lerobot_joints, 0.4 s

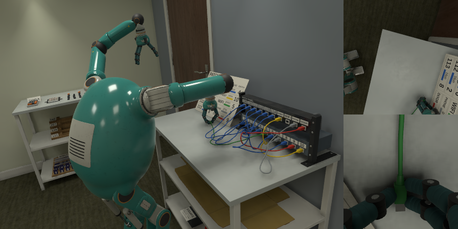R joints 102 54 -87 82 95 -70 -85, 576 -159 817, 3 7 -100, -71 70 2, 7, tips 0 -13 144, 12 12 146, -12 11 147. L joints 147 71 -80 92 -64 111 40, 457 206 1234, 17 5 -98, 95 -27 15, 126, tips 0 75 145, 12 -74 147, -12 -74 147. Torso joints 423. Base. Camera -629 -912 1413, 70 62 -35, 63 -77 -11
{"right_j1.pos": 101.9, "right_j2.pos": 53.5, "right_j3.pos": -87.2, "right_j4.pos": 82.5, "right_j5.pos": 94.7, "right_j6.pos": -70.1, "right_j7.pos": -84.9, "right_grip.pos": 6, "right_thumb_x.pos": 0.0, "right_thumb_y.pos": -12.8, "right_thumb_z.pos": 144.3, "right_index_x.pos": 11.5, "right_index_y.pos": 12.3, "right_index_z.pos": 145.7, "right_middle_x.pos": -11.5, "right_middle_y.pos": 10.9, "right_middle_z.pos": 146.5, "left_j1.pos": 146.6, "left_j2.pos": 71.3, "left_j3.pos": -80.0, "left_j4.pos": 91.5, "left_j5.pos": -63.8, "left_j6.pos": 110.7, "left_j7.pos": 40.0, "left_grip.pos": 100, "left_thumb_x.pos": 0.0, "left_thumb_y.pos": 75.1, "left_thumb_z.pos": 145.4, "left_index_x.pos": 11.5, "left_index_y.pos": -74.0, "left_index_z.pos": 146.6, "left_middle_x.pos": -11.5, "left_middle_y.pos": -74.0, "left_middle_z.pos": 146.6, "t1.pos": 422.9, "forward.pos": 0.0, "left.pos": 0.0, "turn_left.pos": 0.0}

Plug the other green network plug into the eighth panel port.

{"right_j1.pos": 104.0, "right_j2.pos": 58.6, "right_j3.pos": -87.2, "right_j4.pos": 94.6, "right_j5.pos": 96.1, "right_j6.pos": -70.4, "right_j7.pos": -81.3, "right_grip.pos": 0, "right_thumb_x.pos": 0.0, "right_thumb_y.pos": 17.0, "right_thumb_z.pos": 125.9, "right_index_x.pos": 11.5, "right_index_y.pos": -11.8, "right_index_z.pos": 133.6, "right_middle_x.pos": -11.5, "right_middle_y.pos": -15.5, "right_middle_z.pos": 132.2, "left_j1.pos": 146.7, "left_j2.pos": 71.2, "left_j3.pos": -80.0, "left_j4.pos": 91.4, "left_j5.pos": -63.8, "left_j6.pos": 110.7, "left_j7.pos": 40.0, "left_grip.pos": 100, "left_thumb_x.pos": 0.0, "left_thumb_y.pos": 75.1, "left_thumb_z.pos": 145.4, "left_index_x.pos": 11.5, "left_index_y.pos": -74.0, "left_index_z.pos": 146.6, "left_middle_x.pos": -11.5, "left_middle_y.pos": -74.0, "left_middle_z.pos": 146.6, "t1.pos": 422.7, "forward.pos": 0.1, "left.pos": -0.1, "turn_left.pos": 0.0}
